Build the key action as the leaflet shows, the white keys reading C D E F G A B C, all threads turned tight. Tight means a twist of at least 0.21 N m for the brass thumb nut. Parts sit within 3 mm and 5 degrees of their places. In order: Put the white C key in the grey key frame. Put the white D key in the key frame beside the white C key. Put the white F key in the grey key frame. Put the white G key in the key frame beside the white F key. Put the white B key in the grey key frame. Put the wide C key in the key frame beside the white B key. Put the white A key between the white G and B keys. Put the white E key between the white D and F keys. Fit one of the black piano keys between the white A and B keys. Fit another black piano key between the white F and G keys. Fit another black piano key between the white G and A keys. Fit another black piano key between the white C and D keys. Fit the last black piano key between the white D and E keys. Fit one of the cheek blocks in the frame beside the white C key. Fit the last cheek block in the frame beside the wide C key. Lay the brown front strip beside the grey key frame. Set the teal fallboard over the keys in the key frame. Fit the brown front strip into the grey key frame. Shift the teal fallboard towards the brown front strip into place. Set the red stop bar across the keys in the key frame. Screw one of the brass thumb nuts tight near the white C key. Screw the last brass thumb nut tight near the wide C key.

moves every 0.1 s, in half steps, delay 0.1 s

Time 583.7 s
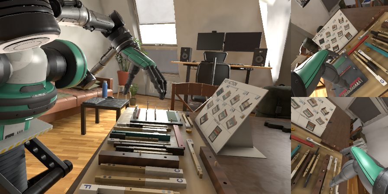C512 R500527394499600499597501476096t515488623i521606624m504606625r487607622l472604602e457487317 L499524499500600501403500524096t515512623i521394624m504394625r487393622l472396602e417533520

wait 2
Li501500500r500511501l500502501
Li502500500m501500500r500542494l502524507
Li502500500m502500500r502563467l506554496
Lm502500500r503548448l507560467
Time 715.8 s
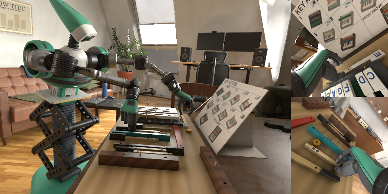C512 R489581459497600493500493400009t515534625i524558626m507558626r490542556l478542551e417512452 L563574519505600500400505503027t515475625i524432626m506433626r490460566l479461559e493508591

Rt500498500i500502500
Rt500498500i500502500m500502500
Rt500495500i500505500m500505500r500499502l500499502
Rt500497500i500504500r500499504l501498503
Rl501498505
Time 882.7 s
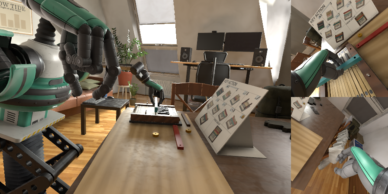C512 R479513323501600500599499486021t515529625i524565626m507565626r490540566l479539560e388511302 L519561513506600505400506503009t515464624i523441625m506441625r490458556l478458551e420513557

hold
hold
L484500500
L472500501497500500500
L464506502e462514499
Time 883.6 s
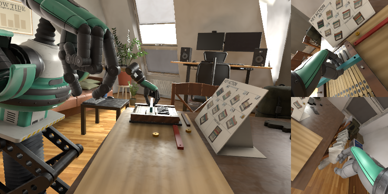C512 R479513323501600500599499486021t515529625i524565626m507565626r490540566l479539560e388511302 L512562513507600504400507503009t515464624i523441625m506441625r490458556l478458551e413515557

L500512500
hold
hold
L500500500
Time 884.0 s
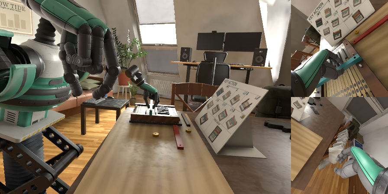C512 R479513323501600500599499486021t515529625i524565626m507565626r490540566l479539560e388511302 L512565513506600504400506503009t515464624i523441625m506441625r490458556l478458551e413515557

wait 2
Lt501490497i499505498m500505498
Lt499500500i500501500m500501500
Lt500501500i500499500m500499500
Lt500501500i500498500m500498500
Lt500501500i500498500m500498500
Lt500502500i500497500m500497500
Lt500507500i500495500m500495500r500500503l500501503
Lt500506500r500501504
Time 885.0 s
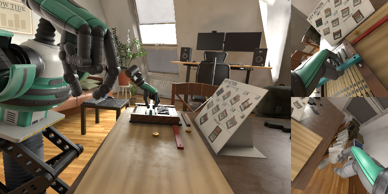C512 R479513323501600500599499486021t515529625i524565626m507565626r490540566l479539560e388511302 L512566513506600504400506503015t515468625i524438626m506438626r490458556l478458551e413515557

Lr500503504l501502506
Lr500501505
Lr500500504l500500503
Lr500499503l500500502
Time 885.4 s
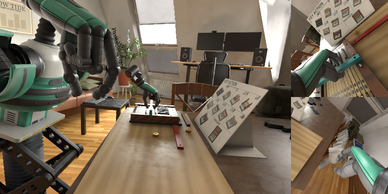C512 R479513323501600500599499486021t515529625i524565626m507565626r490540566l479539560e388511302 L512566513506600504400506503025t514473625i524434626m506434626r490460562l479461557e413515557

Lr500500502l500500502
Lr500500502
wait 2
L500488500
L501470502
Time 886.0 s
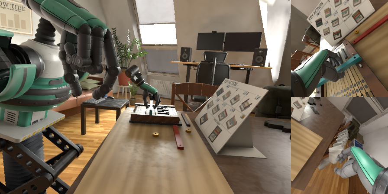C512 R479513323501600500599499486021t515529625i524565626m507565626r490540566l479539560e388511302 L512566513506600504400506503025t514473625i524434626m506433626r490459566l479460559e413515557

L519460507l500501500
L546468516498498501500
L582480530
L615492540
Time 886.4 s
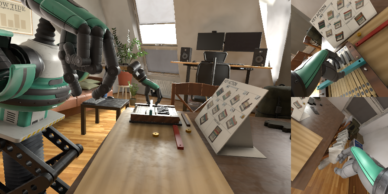C512 R479513323501600500599499486021t515529625i524565626m507565626r490540566l479539560e388511302 L516559514506600504400506503025t514473625i524434626m506433626r490459566l478461559e416514557

L634498547497500500500
L643500551496500501500
L640506550
L632514547499498498500e605476456
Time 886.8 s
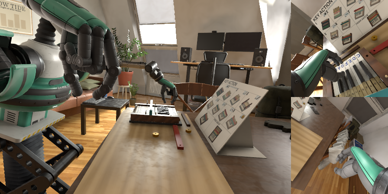C512 R479513323501600500599499486021t515529625i524565626m507565626r490540566l479539560e388511302 L541559523504600501400504503025t514473625i524434626m506433626r490459566l478461559e435509554

L605536538499498498500
L572558527
L534572515500500497500
L512562508
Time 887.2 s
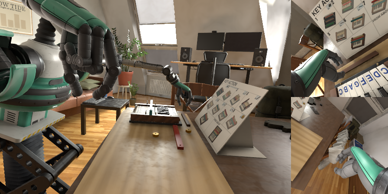C512 R479513323501600500599499486021t515529625i524565626m507565626r490540566l479539560e388511302 L562565530503600499400503502025t514473625i524434626m506433626r490459566l478461559e454507546

L501540504
hold
hold
hold
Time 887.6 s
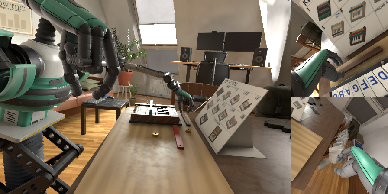C512 R479513323501600500599499486021t515529625i524565626m507565626r490540566l479539560e388511302 L564574532505600500400505502025t514473625i524434626m506433626r490459566l478461559e456509544

L499512498
L500524497
L500530497
L500526500500498500500
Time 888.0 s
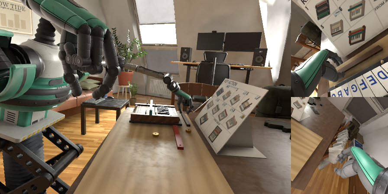C512 R479513323501600500599499486021t515529625i524565626m507565626r490540566l479539560e388511302 L564576531505600500400505502025t514473625i524434626m506433626r490459566l478461559e456510544

L498524501
L498522501
L500514500
hold
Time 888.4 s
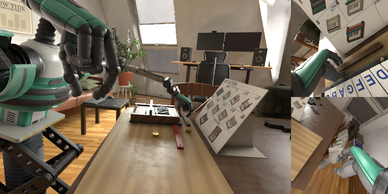C512 R479513323501600500599499486021t515529625i524565626m507565626r490540566l479539560e388511302 L564581531505600500400505501025t514473625i524434626m506433626r490459566l478461559e457511543

hold
Lt501499500
hold
Rt500496500i500504500m500504500 Lt501493500i500506500m500506500
L500502500
Li500506500m500506500
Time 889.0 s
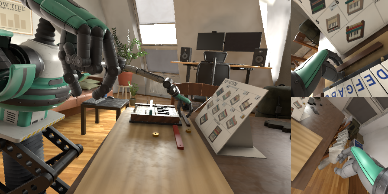C512 R479513323501600500599499486023t515528625i524565626m507566626r490540566l479539560e388511302 L564581531505600500400505501023t514473625i524435626m506435626r490459566l478461559e457511543

Lt500492499i500506499m500506499
L500502500t500496499i500502499m500501499
Lt501489497i499504499m500503498r500500499
L500492500t502481494i499507498m500506497r500500497l501499498
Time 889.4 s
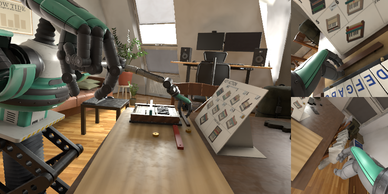C512 R479513323501600500599499486029t515525625i524568626m507568626r490540566l479539560e388511302 L564581531505600500400505501015t515470625i524440626m506440626r490459566l478461559e457511543

L500472500t503477492i498510497m499510496
L501444502t502478492i498510496r500500497l501499497e490480506
L500418500i498511496m499511496r500500497e488474508
L498406494r500500497l500500498e488476508
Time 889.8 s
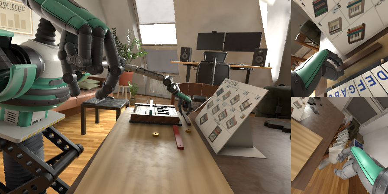C512 R480513323500600500599500486029t515525625i524568626m507568626r490540566l479539560e388511302 L564577531505600500400505501013t515468625i523440626m506440625r490459563l479460557e456510544

L494404487500502500500r500500497l500500498e485476508
L484420466500502497500
L470440438502502496500r500499497l500499498
R507502508500500503500 L456460411500504494500
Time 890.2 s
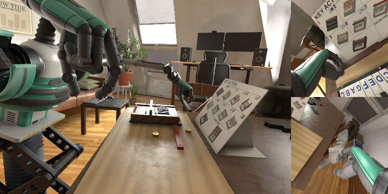C512 R479513323501600500599499486029t515525625i524568626m507568626r490540566l479539560e388511302 L563558528506600500400506502013t515468625i524440626m506440626r490459559l479460554e453505546

R518506521501500507500 L450466395500504494500m500510495l500499498
R537512542503500516500 L448470386499504493500r499499498l500499498
R553516563503500524500 L447472384499504493500
R566520575504500529500 L447472384498504494500e506488498
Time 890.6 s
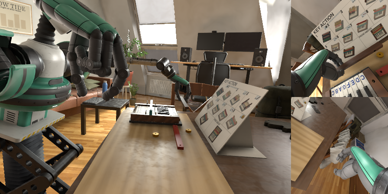C512 R482514327495600501599505486029t515525625i524568626m507568626r490540566l479539560e393507301 L554551508511599501401511504013t515468625i524440626m507440625r490458557l478459552e449505548

R571522581505500530500 L447472384498504494500e512482492
R571524581505500530500 L445476383499506490500
R568522581505500530500e614448539 L444478381498506486500
R567524582505500530500e610450550 L441488384498504480500
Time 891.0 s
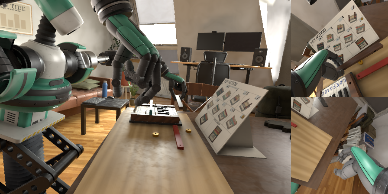C512 R495518343474597504596526487029t515525625i524568626m507568626r490540566l479539560e416496304 L544545485517599499402517507013t515468625i524440626m507440625r490458556l478458551e451502547

R567522582505500530500e608458560 L441494384496504474500
R568524581505498530500e607476568 L441502381496504471500
R568524581505498530500e607484579 L441502381495504470500
R568524581505500530500e603492590 L441504381495504467500
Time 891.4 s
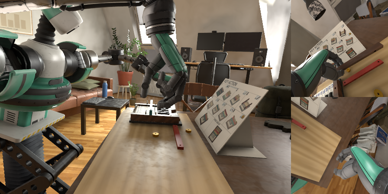C512 R508523359453588506587547488029t515525625i524568626m507568626r490540566l479539560e438488316 L533543461534594498406534509013t515468625i524440626m507440625r490458556l478458551e458500542

R565524581504500529500 L443502383495504467500
R564526579504500529500 L445504389495504470500
R564524577504500529500 L451502402495504473500
R556524573504500526500 L461502422496504477500
